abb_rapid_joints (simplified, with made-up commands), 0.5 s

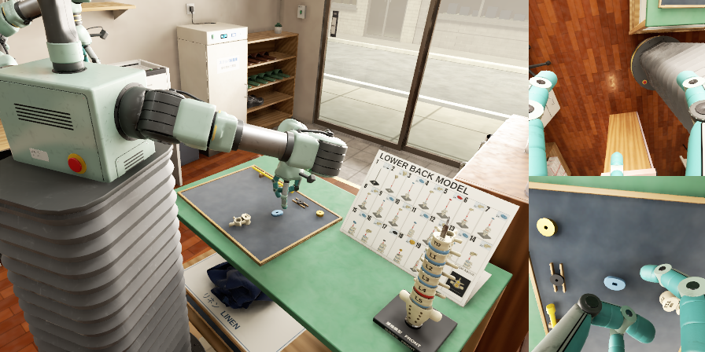R joints 55 66 -72 103 102 -95 -59, 428 -398 99, -1 0 -100, -57 82 0, 56, tips 0 29 102, 34 20 147, -34 19 146. L joints 113 61 -75 123 -119 146 -79, 345 294 454, 0 0 -100, 0 -100 0, 142, tips 0 82 147, 71 -41 147, -71 -41 147. Torso joints 445. Base. Camera -592 -663 778, 82 28 -49, 34 -94 3
T_ROB_R: MoveAbsJ [55.2,65.7,-72.1,103.1,102.0,-95.1,-59.1], v10, fine, tool0;
T_ROB_R: g_MoveTo 55.8;
T_ROB_R: Set_thumb [0.0,28.7,102.3];
T_ROB_R: Set_index [34.3,19.6,146.7];
T_ROB_R: Set_middle [-34.4,19.5,146.4];
T_ROB_L: MoveAbsJ [112.6,60.7,-75.2,122.6,-118.7,145.7,-79.2], v10, fine, tool0;
T_ROB_L: g_MoveTo 142.1;
T_ROB_L: Set_thumb [0.0,82.0,146.6];
T_ROB_L: Set_index [71.1,-41.1,146.5];
T_ROB_L: Set_middle [-71.1,-41.0,146.5];
Set_torso [444.5];
Set_base [0.0,0.0,0.0];

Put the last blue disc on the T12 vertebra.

T_ROB_R: MoveAbsJ [52.1,56.6,-72.6,96.0,95.5,-92.5,-70.9], v150, fine, tool0;
T_ROB_R: g_MoveTo 55.6;
T_ROB_R: Set_thumb [0.0,28.6,102.3];
T_ROB_R: Set_index [34.0,19.4,146.7];
T_ROB_R: Set_middle [-35.1,19.0,146.9];
T_ROB_L: MoveAbsJ [112.6,60.8,-75.1,122.7,-118.6,145.7,-79.1], v10, fine, tool0;
